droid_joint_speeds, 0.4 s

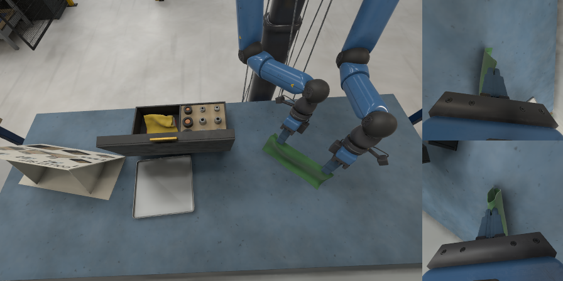R joints -33 7 101 -20 -101 -21, 469 -50 112, 26 -23 -94, -72 61 -35, 2. L joints -9 16 88 11 -87 -121, 588 96 111, 27 -23 -94, 71 -60 35, 2. Torso joints 801. Base. Camera 824 -289 788, -46 -5 -89, -3 100 -4

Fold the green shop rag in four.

[-0.34, -0.12, -0.20, -0.12, 0.21, 0.42, 0.95, 0.16, -0.32, 0.10, 0.11, 0.27, -0.21, 0.99, 0.000, 0.000, 0.000, 0.000]
